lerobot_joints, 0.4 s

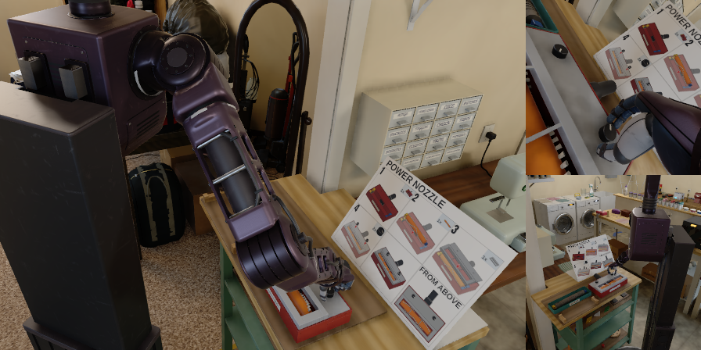R joints -42 40 6 88 15 -16 39, 212 -431 71, 0 -1 -100, 94 -33 0, 31, tips 13 17 105, 20 61 105, 5 61 105, -8 33 52, -18 34 47. Torso joints 934. Base. Camera -481 -496 854, 78 29 -56, 37 -93 4
{"j1.pos": -42.1, "j2.pos": 40.3, "j3.pos": 5.5, "j4.pos": 88.1, "j5.pos": 14.7, "j6.pos": -15.9, "j7.pos": 38.8, "grip.pos": 38, "thumb_x.pos": 12.8, "thumb_y.pos": 17.5, "thumb_z.pos": 104.6, "index_x.pos": 19.7, "index_y.pos": 61.4, "index_z.pos": 105.0, "middle_x.pos": 5.0, "middle_y.pos": 60.7, "middle_z.pos": 105.0, "ring_x.pos": -8.1, "ring_y.pos": 33.3, "ring_z.pos": 51.8, "little_x.pos": -18.3, "little_y.pos": 33.6, "little_z.pos": 47.4, "t1.pos": 933.8, "forward.pos": 0.0, "left.pos": 0.0, "turn_left.pos": 0.0}

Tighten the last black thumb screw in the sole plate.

{"j1.pos": -19.1, "j2.pos": 67.8, "j3.pos": -43.4, "j4.pos": 68.4, "j5.pos": 1.2, "j6.pos": 27.1, "j7.pos": 42.1, "grip.pos": 38, "thumb_x.pos": 12.6, "thumb_y.pos": 17.7, "thumb_z.pos": 104.6, "index_x.pos": 19.6, "index_y.pos": 61.4, "index_z.pos": 105.0, "middle_x.pos": 5.0, "middle_y.pos": 60.5, "middle_z.pos": 105.0, "ring_x.pos": -8.2, "ring_y.pos": 33.4, "ring_z.pos": 54.7, "little_x.pos": -18.3, "little_y.pos": 33.6, "little_z.pos": 48.8, "t1.pos": 933.0, "forward.pos": 0.2, "left.pos": 0.0, "turn_left.pos": 0.0}
